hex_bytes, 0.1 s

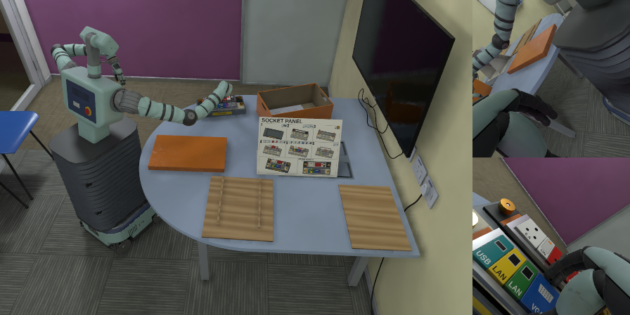R -72 1354 1928, 1 100 1, -15 -1 99, 45, tips 13 10 104, 20 68 105, 5 67 104. L -712 1289 2066, 1 100 0, -70 1 72, 54, tips 13 -6 104, 20 -72 106, 5 -73 105. Base. Camera 1419, 1 68 73, 100 -2 0

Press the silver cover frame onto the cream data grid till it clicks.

7FB8047D38008008006BE800800800800800800800800800800800800800800800568800800800800800800800800800800800800
